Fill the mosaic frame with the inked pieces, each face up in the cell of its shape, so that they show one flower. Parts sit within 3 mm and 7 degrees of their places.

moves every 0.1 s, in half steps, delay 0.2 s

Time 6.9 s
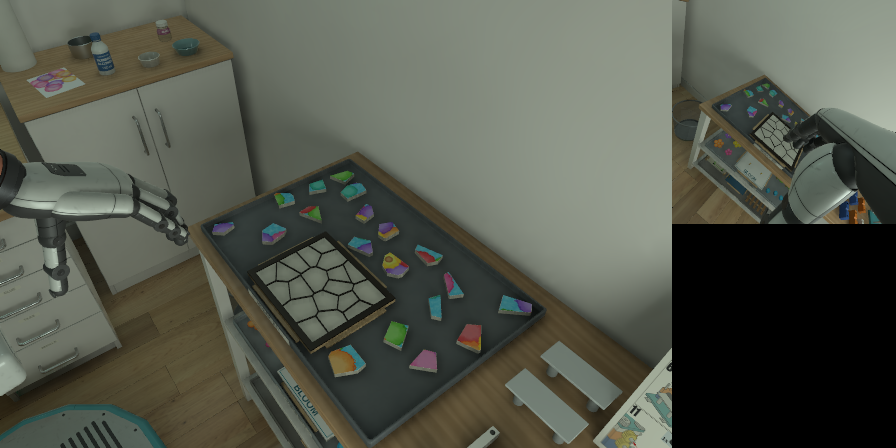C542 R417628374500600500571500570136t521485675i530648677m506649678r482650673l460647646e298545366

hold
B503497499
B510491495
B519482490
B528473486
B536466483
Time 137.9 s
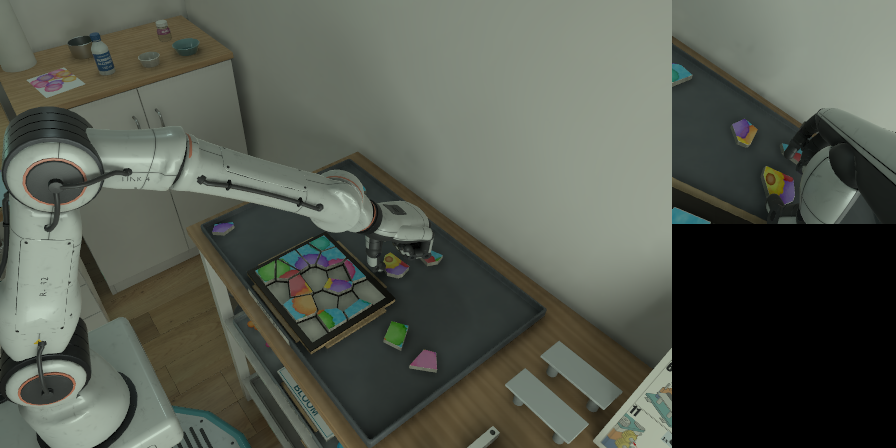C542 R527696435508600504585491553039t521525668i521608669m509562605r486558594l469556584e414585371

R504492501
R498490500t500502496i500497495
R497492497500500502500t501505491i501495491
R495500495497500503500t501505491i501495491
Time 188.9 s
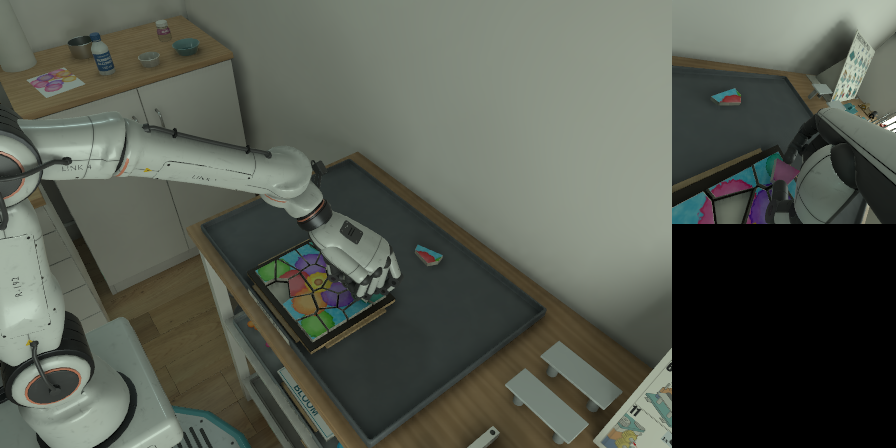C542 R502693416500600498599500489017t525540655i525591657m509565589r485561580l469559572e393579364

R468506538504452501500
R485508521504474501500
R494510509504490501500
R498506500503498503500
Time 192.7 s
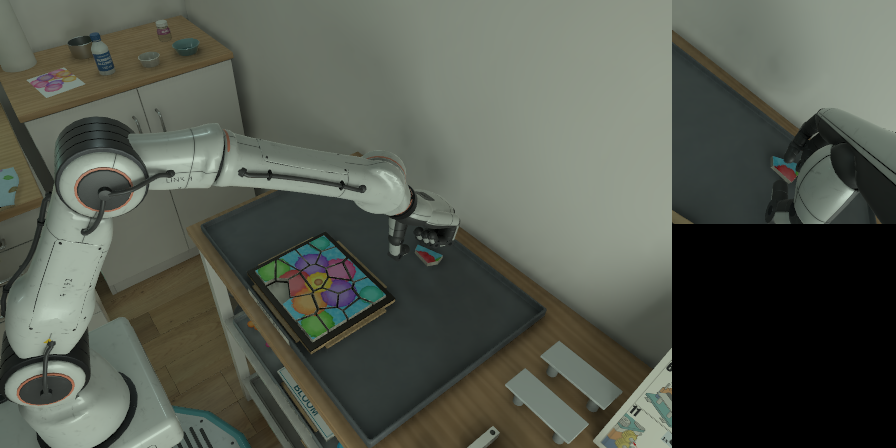C542 R539694438499600499575502566016t525540655i524593657m509562606r486557594l470555585e430594376

R504508501
R498504500
hold
R500498498500500500500
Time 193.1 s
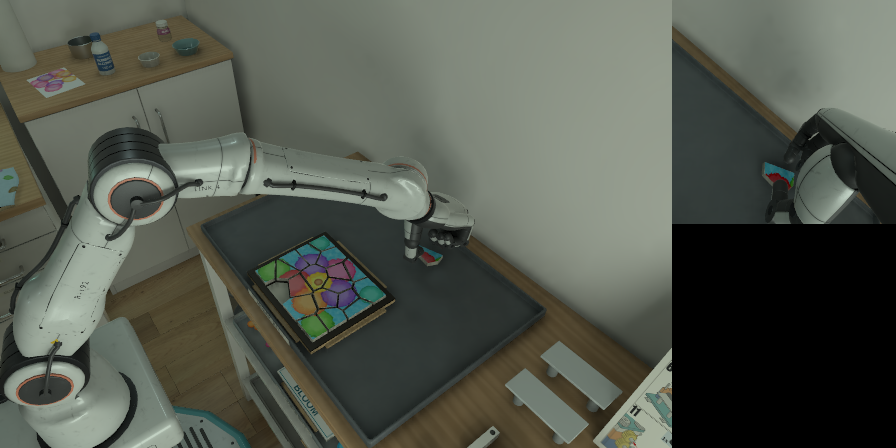C542 R543697439500600500573501568016t525540655i524593657m509562606r486557594l470555585e432596377

hold
R498498500
R498502500
R498508500
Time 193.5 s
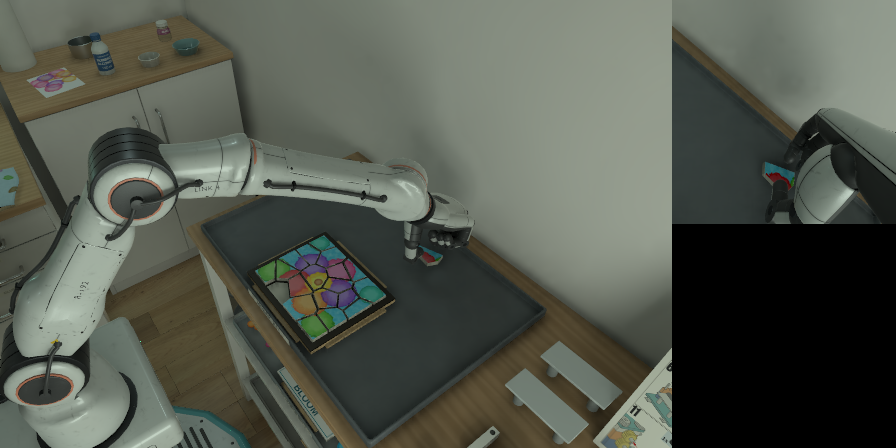C542 R543697439500600500573500568016t525540655i524593657m509562606r486557594l470555585e432596377

R498514500
R498514500500498500500
R498512500t500505500i501495500
R499506498
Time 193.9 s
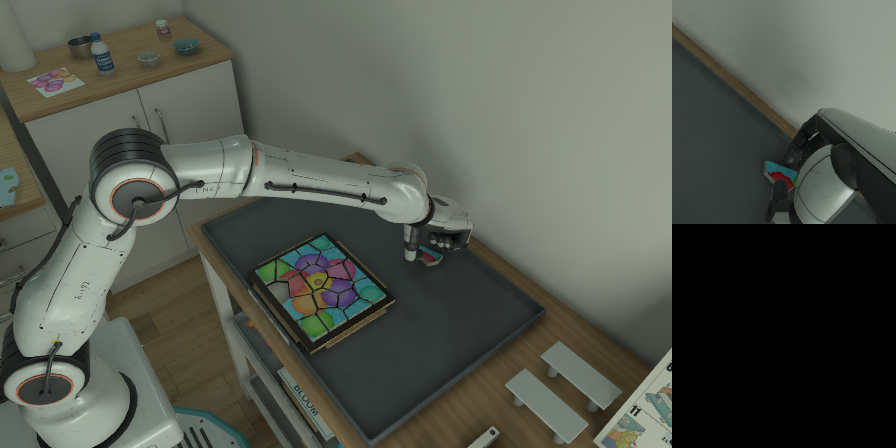C542 R543700439500600499573501568016t525540655i524593657m509562606r486557594l470555585e433596377

R499502498i501495500
Rt500498499i500499499
Rt500500499i500497498m500500498r500500498l500500499
Rt500503498i500495497m500499495r500500496l500500496
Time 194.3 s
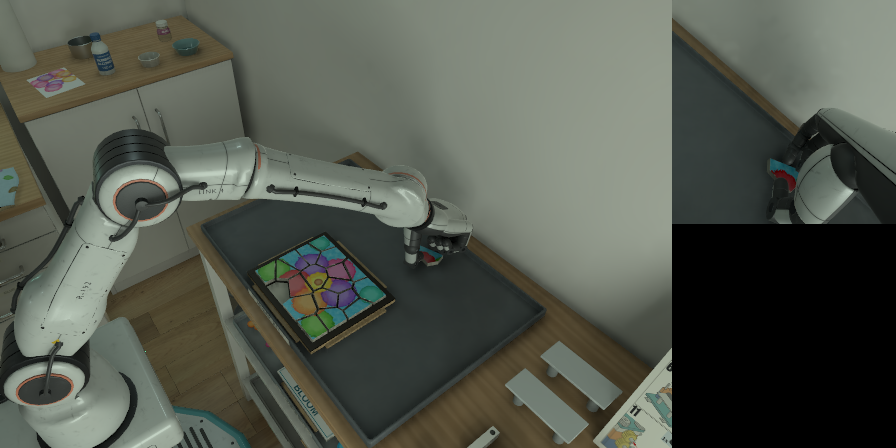C542 R543701439500600500573501569012t525543655i525590657m509562606r486557594l470555585e433597377

Rt500505499i501494498r500500496l501501496
Rt500505498m500500495r500500496l501501496
Rt500506498i501494498m500500495r500500496l501501496
Ri501493498m500500496r500500496
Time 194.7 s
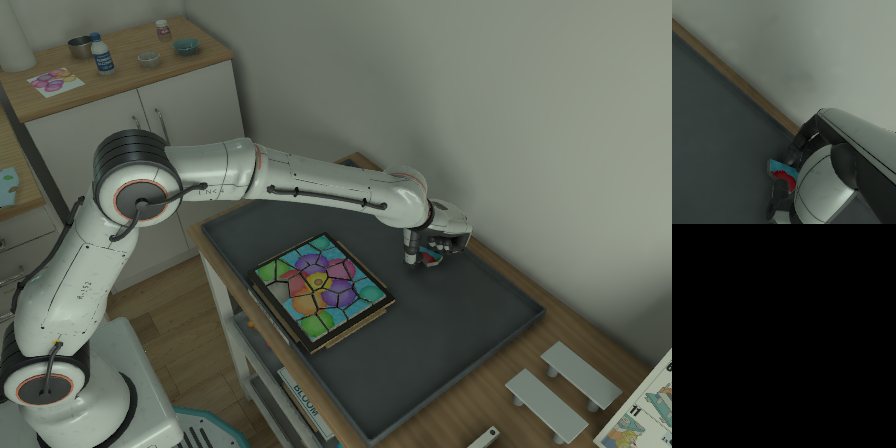C542 R543701439500600499573501569012t525542654i525589656m509561601r486557590l470556581e433597377

R498496500m500500496r500501496l500501497
R498490500m500500496r500501496l500501497
R498484500m500500496r499501496l500501497
R498476500500502500500t501507498m500501496r499501496l500501497
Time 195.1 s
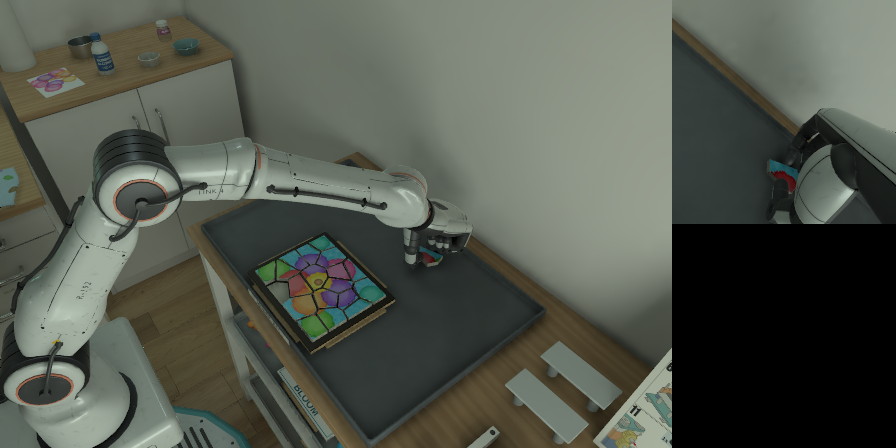C542 R543700439500600499573501569012t524542655i525589657m509561594r486558584l470557576e433596377

R497468497500504500500
R491468496500510500500m500502498r500502498l500501498
R481476493500524500500
R471486491500534500500
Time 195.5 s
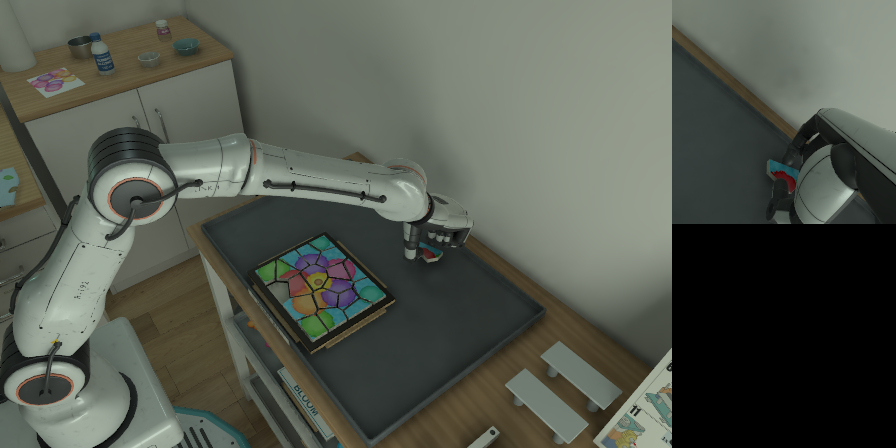C542 R542695439500600500574500567012t525542655i525589657m509562590r486559581l469559573e430594376

R469492491500536500500m500501499r499502499
R469496491498536500500
R469500491498536500500
R467498490498538500500
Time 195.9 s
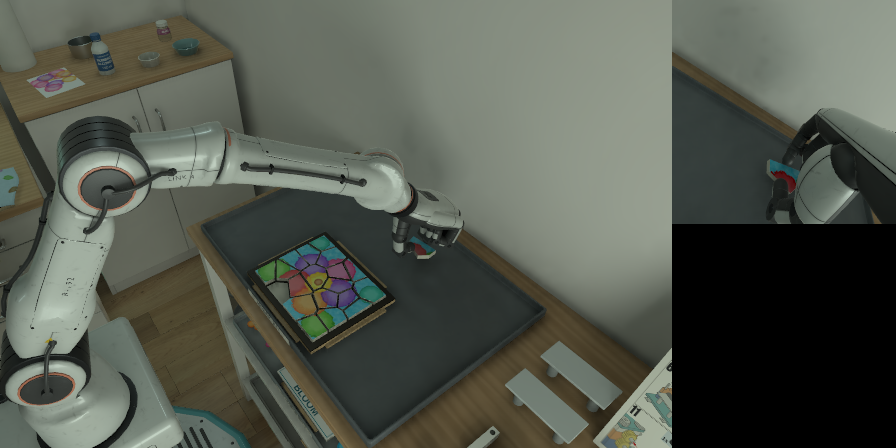C542 R537693437499600501588500547013t525542655i525589657m509564589r486561580l469559572e422589376

R467498490498540500500
R467498490498542500500
R464500487498546501500
R456500485498554501500
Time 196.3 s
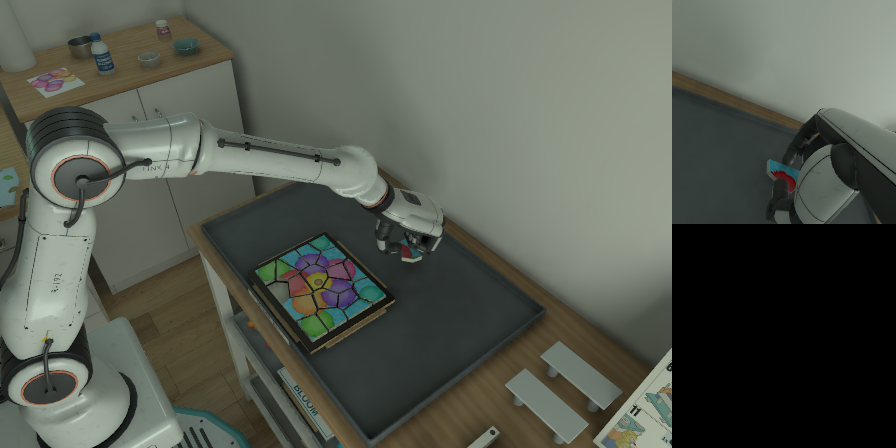C542 R530693435500600501598500519013t525542655i525589657m509564589r485561579l469559572e415586376

R449500482498566500500
R441498480496576499500
R435498478496582501500
R431500477497586503500
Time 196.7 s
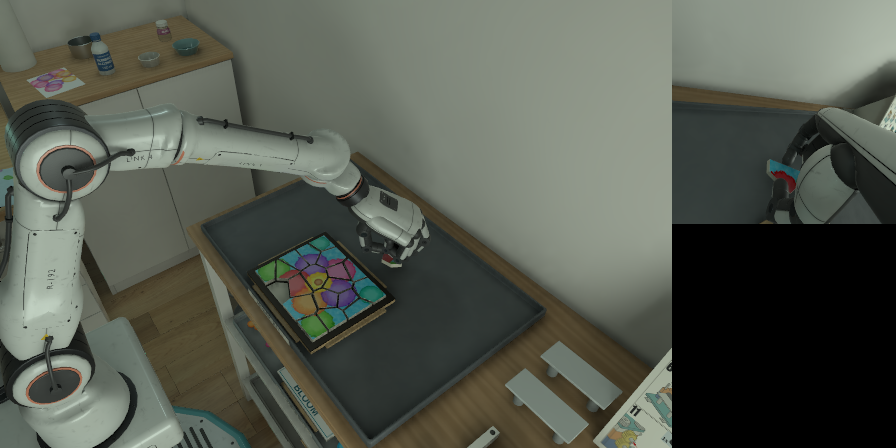C542 R521693432501600502597500475013t525542655i525589657m509564589r485561579l469559572e411585378

R431502477497588503500
R430502475497588503500
R429502477497588503500
R430500475499590506500
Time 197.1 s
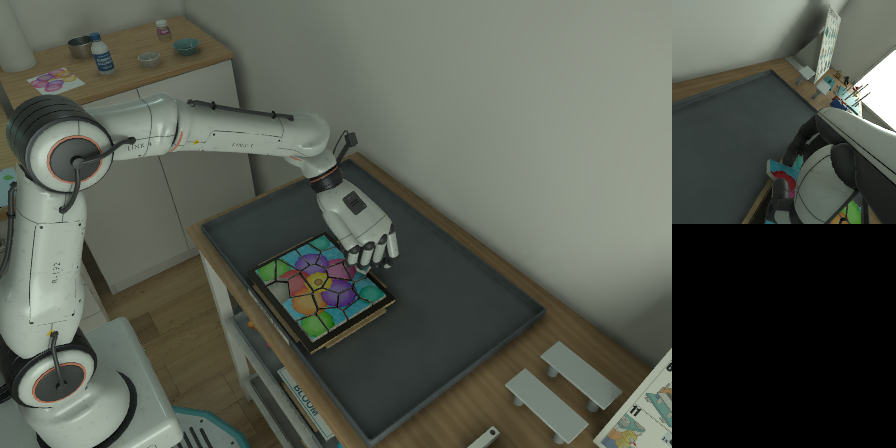C542 R506692427502600501562500421013t525542655i525589657m509564589r485561579l469559572e412588385

R429502477499588506500
R432502476499588506500
R430500475499588504500
R428500475499590504500
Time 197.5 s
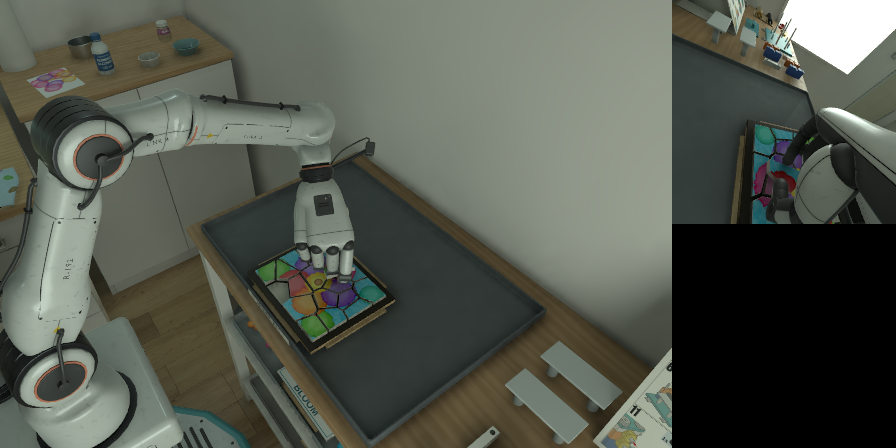C542 R490692422502600500493500400013t525542655i525589657m509564589r485561579l469559572e416591388

R430500475501590504500
R432500476501586504500
R434500476501584504500
R445502481501570504500
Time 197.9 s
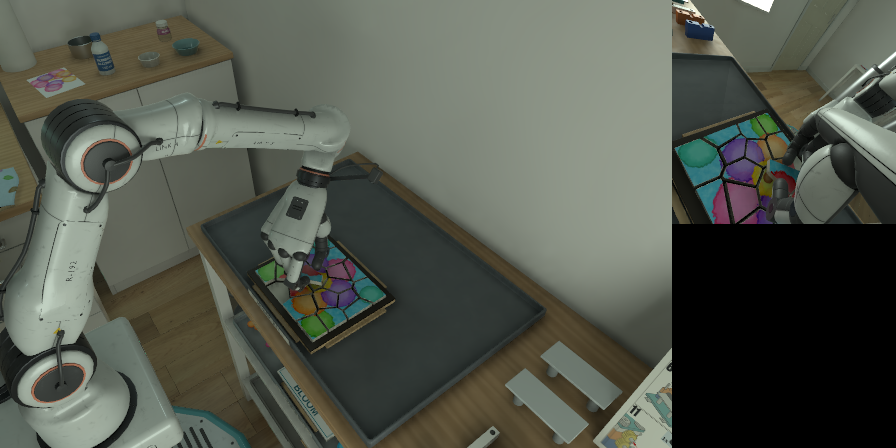C542 R475693417502600499432501426013t525542655i525589657m509564589r485561579l469559572e417590385

R458506486503552505500
R473510492503530505500
R487510495501514504500
R497506497
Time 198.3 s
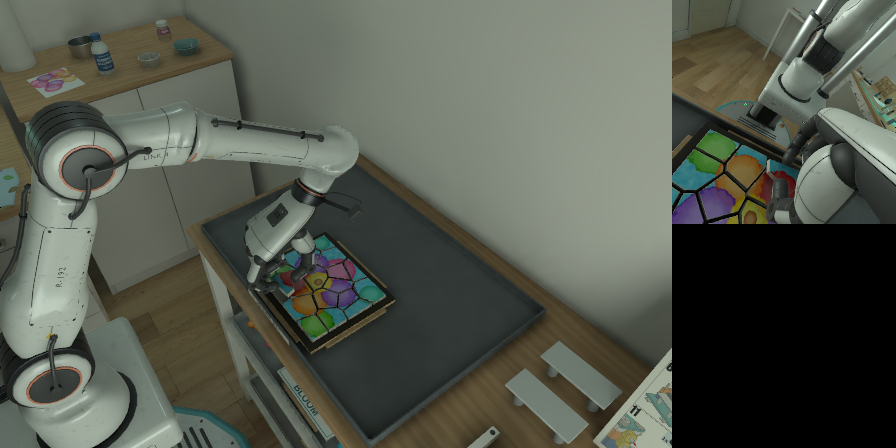C542 R466694414501600499409500458013t525542655i525589657m509564589r485561579l469559572e416587379

hold
hold
R499502498
R497506497
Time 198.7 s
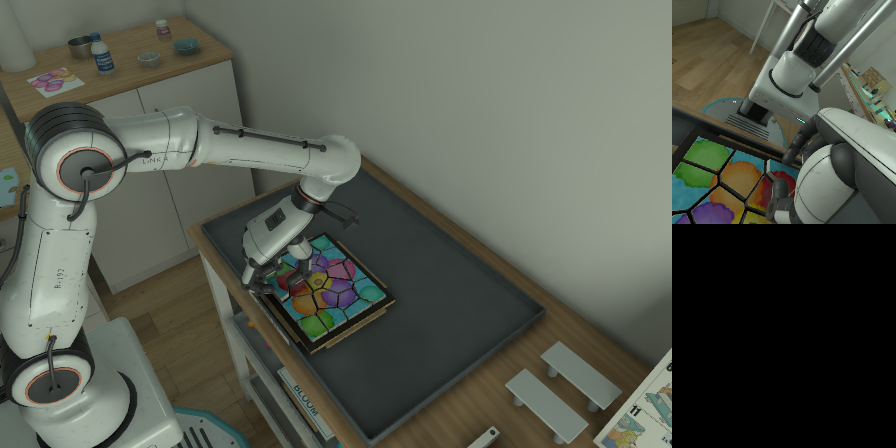C542 R466695414500600499408499460013t525542655i525589657m509564589r485561579l469559572e416588379

R497508497
R499506498
R500504498
R500502500t500505498i501495497
